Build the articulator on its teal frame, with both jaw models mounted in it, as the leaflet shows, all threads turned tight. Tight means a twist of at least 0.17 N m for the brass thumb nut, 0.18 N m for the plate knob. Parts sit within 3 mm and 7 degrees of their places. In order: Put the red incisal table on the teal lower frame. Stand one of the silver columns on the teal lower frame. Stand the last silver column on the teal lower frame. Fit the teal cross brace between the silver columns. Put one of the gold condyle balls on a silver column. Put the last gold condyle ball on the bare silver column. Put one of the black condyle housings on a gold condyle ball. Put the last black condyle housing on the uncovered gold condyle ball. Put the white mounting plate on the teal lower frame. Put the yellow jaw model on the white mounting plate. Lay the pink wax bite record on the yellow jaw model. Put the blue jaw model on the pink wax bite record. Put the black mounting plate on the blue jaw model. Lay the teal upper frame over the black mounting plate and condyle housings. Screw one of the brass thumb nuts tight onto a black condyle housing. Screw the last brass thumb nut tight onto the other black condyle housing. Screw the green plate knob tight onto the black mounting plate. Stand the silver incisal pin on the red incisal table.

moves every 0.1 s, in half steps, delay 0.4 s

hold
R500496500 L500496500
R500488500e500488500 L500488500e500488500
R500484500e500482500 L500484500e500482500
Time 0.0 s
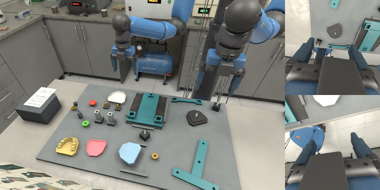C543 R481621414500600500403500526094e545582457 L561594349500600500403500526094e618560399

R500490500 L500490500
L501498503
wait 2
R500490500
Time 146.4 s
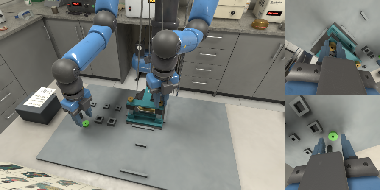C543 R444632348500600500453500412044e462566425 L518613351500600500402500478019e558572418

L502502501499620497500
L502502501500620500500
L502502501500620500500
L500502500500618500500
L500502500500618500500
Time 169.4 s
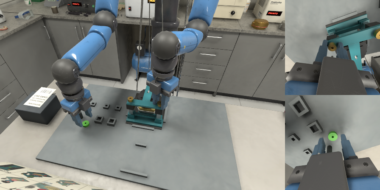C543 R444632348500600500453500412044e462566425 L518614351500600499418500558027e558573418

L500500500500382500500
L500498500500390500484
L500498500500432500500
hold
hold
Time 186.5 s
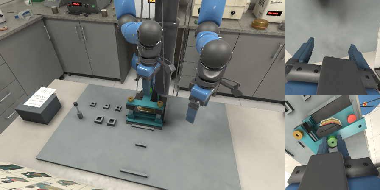C543 R508613369500600500558500581025e485576443 L551616344500600500564500577094e571576420

hold
hold
R500498500500492500500
R499496502500450500500
R499494502500406500500
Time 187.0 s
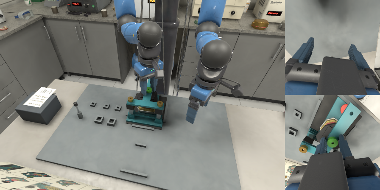C543 R508614369500600500586500551034e484576443 L551617344500600500564500577094e571576420

R500494500500388500500
R500496500500384500500
R500500500500382500500
R502500501500382500500
R502500501500382500500
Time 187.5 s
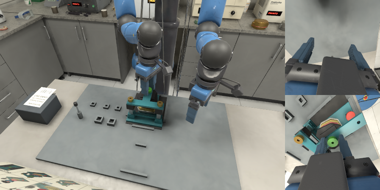C543 R508613370500600500553500585034e484576443 L551616344500600500564500577094e571576420

R500500500500382500500
R499500502500384500500
R500500500500384500500
R500500500500382500500
R500498500500382500500
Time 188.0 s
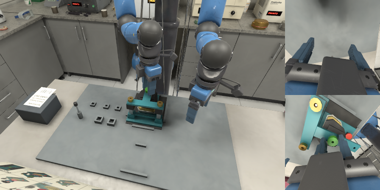C543 R508613369500600500446500584034e485576443 L551617344500600500564500577094e571576420

R500498500500384500500
R500500500499384502500
R499500502499382502500
R499500502500382500500
R500500500500382500500
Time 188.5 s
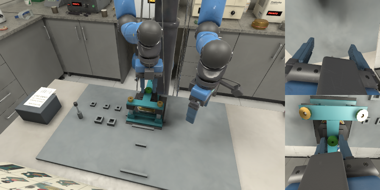C543 R508613369500600500401500489034e484576443 L551617344500600500564500577094e571576420

R500500500500384500500
R500500500502382501500
R500500500499382502500
R502498501500382500500
R502498501500384500500
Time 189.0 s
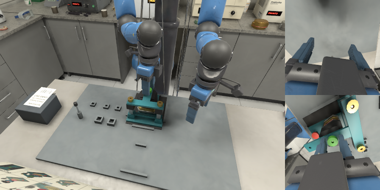C543 R508613370500600500467500406034e484576443 L551617344500600500564500577094e571576420

R500500500500384500500
R499500502500382500500
R500500500500382500500
R500500500500390500484
R500498500500432500500
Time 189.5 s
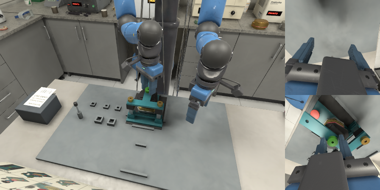C543 R508613369500600500571500429034e485576443 L551617344500600500564500577094e571576420

hold
hold
hold
hold
hold
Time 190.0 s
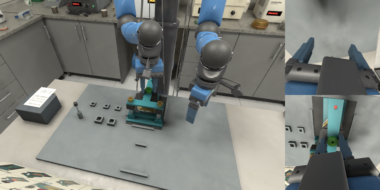C543 R508613369500600500600500508029e485576443 L551617344500600500564500577094e571576420

hold
R500504500500506500500
R499508502500518500500
R499508502500556500500
R499508502500596500500
R500508500500614500500
R499508502500618500500
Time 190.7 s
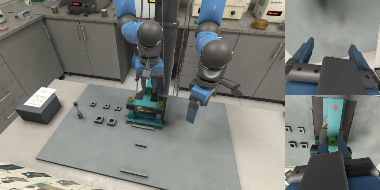C543 R508613369500600500600500504027e485576443 L551616344500600500564500577094e571576420

R499508502500618500500
R499508502500618500500
R499508502500618500500
R499508502500618500500
R499508502500618500500
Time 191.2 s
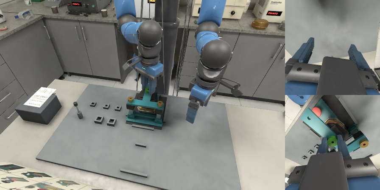C543 R508613370500600499563500422027e484576443 L551617344500600500564500577094e571576420

R499508502501616498500
R499508502501616498500
R499508502500618500500
R499508502500618500500
R499508502501618498500
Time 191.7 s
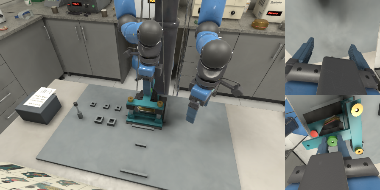C543 R508613370500600499458499409027e484576443 L551617344500600500564500577094e571576420

R499508502501618498500
R501508503500618500500
R502508501500618500500
R500508500501618498500
R500508500501618498500
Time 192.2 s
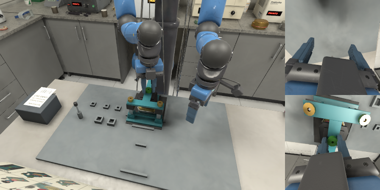C543 R508613370500600499400500497027e484576443 L551617344500600500564500577094e571576420

R500508500501618498500
R500508500500616500500
R500508500500618500500
R500508500500618500500
R500508500500618500500
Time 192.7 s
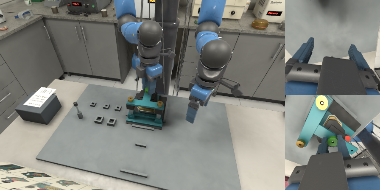C543 R508613370500600500453500588027e484576443 L551616344500600500564500577094e571576420

R500508500498618499500
R500508500498610499510
R500508500500568500507
R500508500500526500500
hold
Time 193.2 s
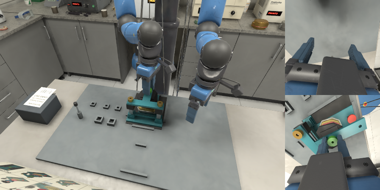C543 R508613369500600500558500581027e485576443 L551616344500600500564500577094e571576420

hold
hold
R499498502500492500500
R499494502500450500500
R499492502500406500500
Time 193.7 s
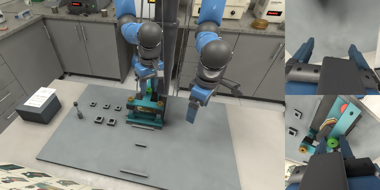C543 R508614369500600500586500551034e484576443 L551617344500600500564500577094e571576420

R500494500500386500500
R500498500500382500500
R500500500500382500500
R500500500500384500500
R500500500500384500500
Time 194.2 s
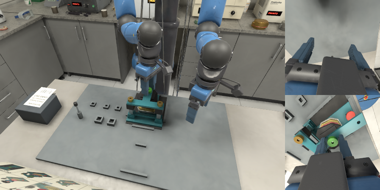C543 R508613370500600500553500585034e484576443 L551616344500600500564500577094e571576420

R500500500499382502500
R500500500499382502500
R502500501500382500500
R500500500502384501500
R500500500502384501500
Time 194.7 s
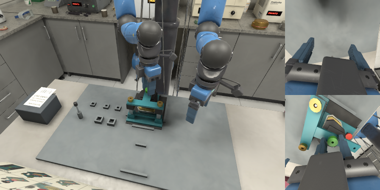C543 R508613369500600500447500585034e484576443 L551617344500600500564500577094e571576420

R500498500500382500500
R499498502500382500500
R499500502500382500500
R500500500500382500500
R500500500500384500500
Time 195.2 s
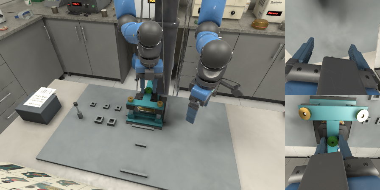C543 R508613369500600500401500489034e485576443 L551617344500600500564500577094e571576420

R500500500500384500500
R500500500500382500500
R500498500499382502500
R500498500499384502500
R502500501500382500500
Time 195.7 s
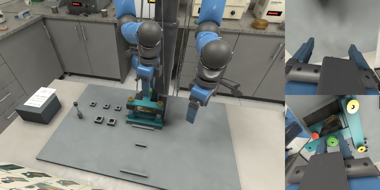C543 R508613369500600500467500406034e484576443 L551617344500600500564500577094e571576420

R502500501500382500500
R499500502500382500500
R499500502500384500500
R500500500500392500484
R500498500500432500500
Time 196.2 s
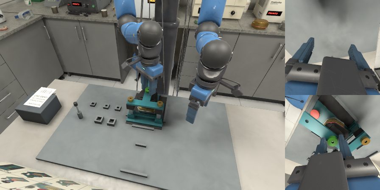C543 R508613369500600500571500430034e485576443 L551617344500600500564500577094e571576420

R500498500500476500500
hold
hold
hold
hold
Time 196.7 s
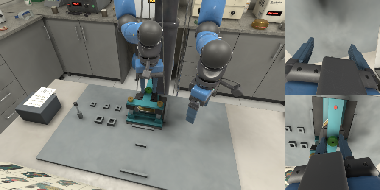C543 R508613370500600500600500508034e484576443 L551617344500600500564500577094e571576420

hold
R500504500500506500500
R500508500500520500500
R499508502500558500500
R499508502500596500500
R499508502500614500500
R499508502501616498500
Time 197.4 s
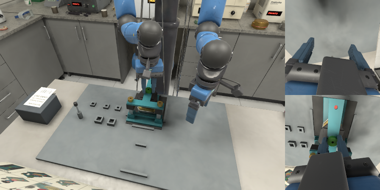C543 R508613369500600500600500506026e484576443 L551617344500600500564500577094e571576420

R499508502501618498500
R499508502500618500500
R499508502500618500500
R499508502500618500500
R499508502503618499500
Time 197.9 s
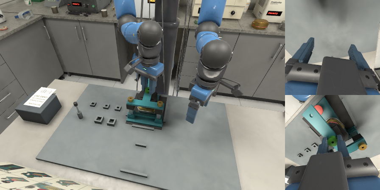C543 R508613369500600499571500430026e484576443 L551617344500600500564500577094e571576420

R499508502501618498500
R499508502500618500500
R499508502500618500500
R499508502501618498500
R499508502501616498500
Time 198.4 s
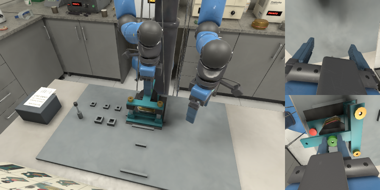C543 R508613369500600499469499405026e484576443 L551617344500600500564500577094e571576420

R499508502503616499500
R499508502503618499500
R499506502500618500500
R499506502500618500500
R500506500500618500500
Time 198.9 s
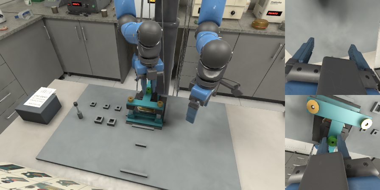C543 R508613369500600499401500486026e484576443 L551616344500600500564500577094e571576420

R500506500500618500500
R500506500500618500500
R500506500500618500500
R500506500500618500500
R500506500500618500500
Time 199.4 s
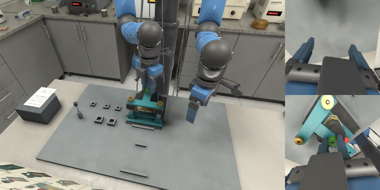C543 R508613369500600500443500582025e484576443 L551616344500600500564500577094e571576420

R500506500500618500500
R500506500500610500510
R500506500500568500509
R500506500500526500500
hold
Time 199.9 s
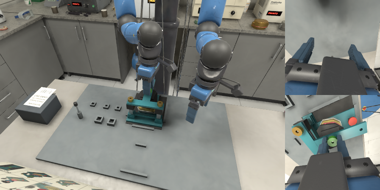C543 R508613369500600500548500587025e485576443 L551616344500600500564500577094e571576420

hold
hold
R499498502500492500500
R499496502500450500500
R499494502500406500500
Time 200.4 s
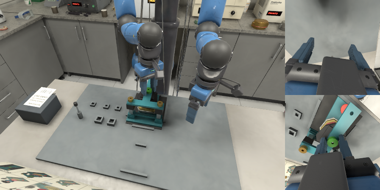C543 R508614369500600500586500551034e484576443 L551617344500600500564500577094e571576420

R500494500500386500500
R500498500500382500500
R500498500500382500500
R500500500500384500500
R500500500500382500500
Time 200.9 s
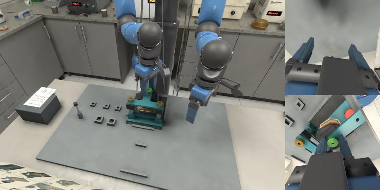C543 R508613370500600500562500579034e484576443 L551616344500600500564500577094e571576420

R502500501500382500500
R502500501500382500500
R500500500500382500500
R500498500500384500500
R500498500500384500500
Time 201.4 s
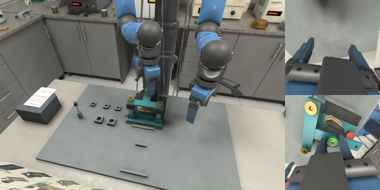C543 R508613369500600500456500590034e484576443 L551617344500600500564500577094e571576420

R500500500500382500500
R499500502499382502500
R499500502499384502500
R500500500502384501500
R500500500502382501500
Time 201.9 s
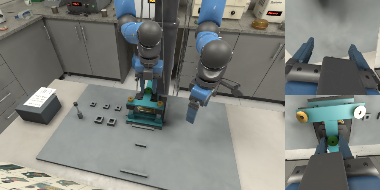C543 R508613369500600500400500500034e484576443 L551617344500600500564500577094e571576420

R500498500500382500500
R500500500500384500500
R500500500500390500484
R500498500500432500500
hold
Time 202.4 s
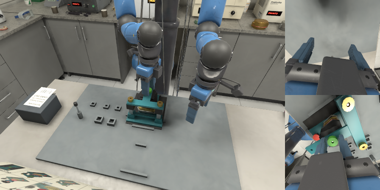C543 R508613369500600500457500410034e484576443 L551617344500600500564500577094e571576420

hold
R500500500500500500500
hold
hold
hold
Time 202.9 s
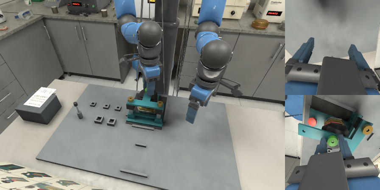C543 R508613369500600500530500405034e484576443 L551617344500600500564500577094e571576420

R499504502498506499500
R499508502498518499500
R500508500500552500500
R499508502500588500500
R499508502500604500500
R499508502500608500500
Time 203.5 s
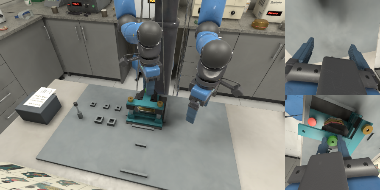C543 R508613369500600500528500404027e484576443 L551617344500600500564500577094e571576420

R499508502500608500500
R499508502501608498500
R499508502501608498500
R499508502501606498500
R501508503503606499500
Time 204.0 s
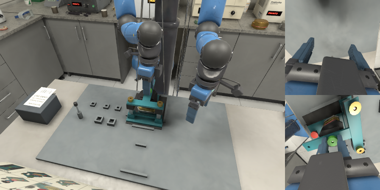C543 R508613369500600499454499411027e484576443 L551617344500600500564500577094e571576420

R501508503503608499500
R500506500501608498500
R500506500500608500500
R500504500500610500500
R502502501500610500500
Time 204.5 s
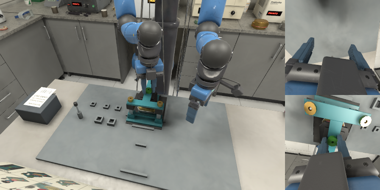C543 R508613370500600499400500492027e484576443 L551617344500600500564500577094e571576420

R500500500501608498500
R500500500501600498500
R499500502500564500500
hold
R500500500500506500500
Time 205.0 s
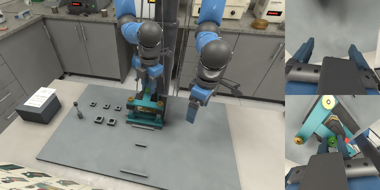C543 R508613369500600499441500581026e484576443 L551617344500600500564500577094e571576420

hold
hold
R500500500500538500500
R500500500500570500500
R500500500500550500500
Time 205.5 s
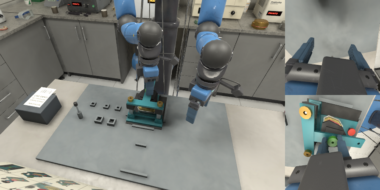C543 R508613369500600500484500599027e484576443 L551617344500600500564500577094e571576420

R500498500500518500500
hold
hold
R500500500500500500510
R500500500500500500508
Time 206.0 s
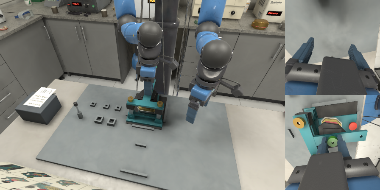C543 R508614369500600500517500599027e484576443 L551617344500600500564500577094e571576420

hold
hold
hold
hold
R501496503
R501486503
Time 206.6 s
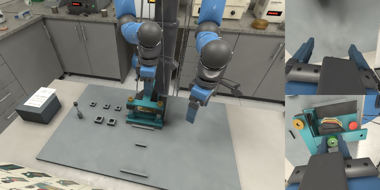C543 R508614369500600500518500598034e484576443 L551617344500600500564500577094e571576420

R496476495
R478476470496500500500
R454482443492500498500
R428484428492500498500
R407484424491500500500
R393488434492496502500
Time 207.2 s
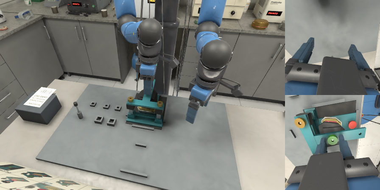C543 R508611369500600500518500598034e485575442 L551617344500600500564500577094e571576420

R384490450492490510500
R375492470494480524500
R367498488494470536500
R368508507497464542500
R371516523502462547500
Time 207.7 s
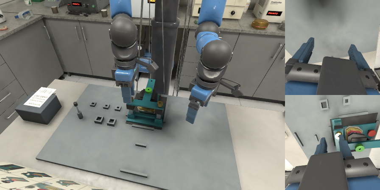C543 R487606351501600492517507598034e478571432 L551617344500600500564500577094e571576420

R381524537506464547500
R398526544509470542500
R429524538508482527500
R459518528505494512500
R482510515
